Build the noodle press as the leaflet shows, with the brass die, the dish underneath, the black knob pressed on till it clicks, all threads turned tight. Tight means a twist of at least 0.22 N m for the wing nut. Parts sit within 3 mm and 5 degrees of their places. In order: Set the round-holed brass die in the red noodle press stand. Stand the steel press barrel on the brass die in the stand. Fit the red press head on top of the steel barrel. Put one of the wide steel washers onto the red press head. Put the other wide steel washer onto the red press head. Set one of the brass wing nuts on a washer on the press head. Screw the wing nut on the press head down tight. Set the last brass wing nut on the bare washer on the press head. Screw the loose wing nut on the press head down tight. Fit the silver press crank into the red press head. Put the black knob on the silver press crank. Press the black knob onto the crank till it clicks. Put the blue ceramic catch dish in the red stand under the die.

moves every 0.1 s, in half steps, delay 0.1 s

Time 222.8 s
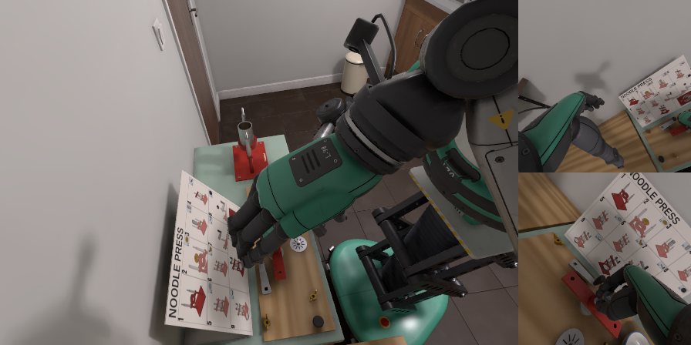C549 R497687338500600500407500462006t515534625i524552625m506557626r490540566l479539559e552637428 L503567290500600500599500515096t515512623i521394624m504394625r487393622l472396602e569577248

Rt501514495i499495498m500494497r500500497l501501497
Rt501512496r500500497l501501497
Rr500500497
R500498500m500493497r500500497l500500498
R500494500
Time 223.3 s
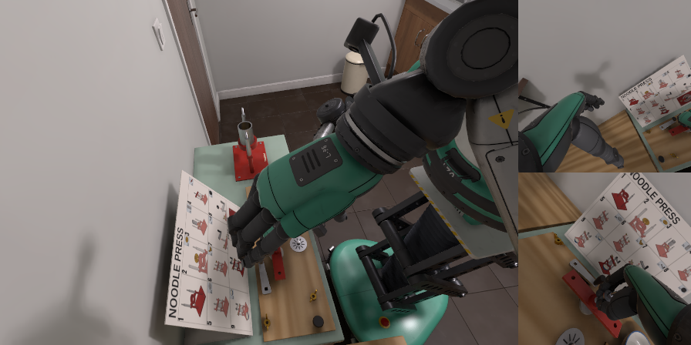C549 R497687338500600500407500462004t515536624i524552625m506558625r490540561l479540555e552637428 L503567290500600500599500515096t515512623i521394624m504394625r487393622l472396602e569577248

R501486502i498496499r500501497l500500498
R500468508
R501450518t501514495i498495498m499492496r500501498l500501498
R502434539t501515494i498493497m499491495r500501498
R502428562t501517494m499490495
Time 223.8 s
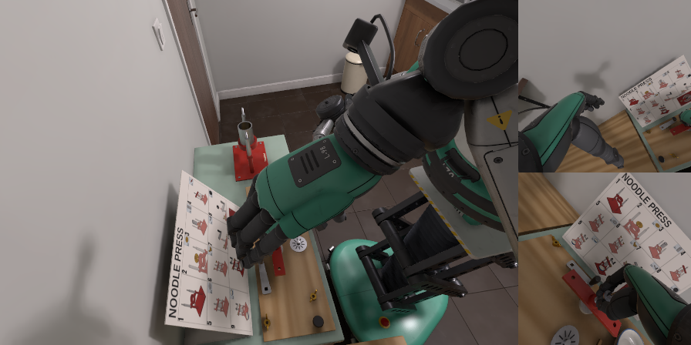C549 R497680341500600500407500462004t515536624i524553625m506558626r490541557l478541552e551635429 L503567290500600500599500515096t515512623i521394624m504394625r487393622l472396602e569577248

R501430582r500501499l500501499
R500438595r500502499
R500444599e534448580
R500446599e539444577
R500448599e544442573
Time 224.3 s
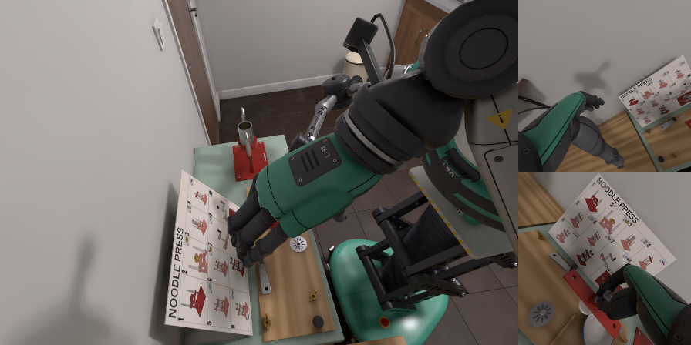C549 R497665362499600500407499462004t515537624i523552625m506558626r490543556l478542551e557626446 L503567290500600500599500515096t515512623i521394624m504394625r487393622l472396602e569577248

R498450602
R497452604
R494452603
R494454603
R492454603
